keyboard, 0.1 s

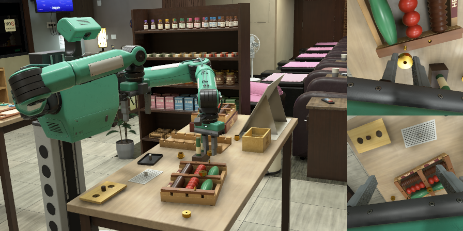R -146 337 1403, 0 100 0, 58 0 81, 110. L 116 515 1476, 1 100 1, -76 0 65, 26. Base. Camera 608, -1 24 97, 100 5 0

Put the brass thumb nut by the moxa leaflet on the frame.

L> a1 f1 s1 x26
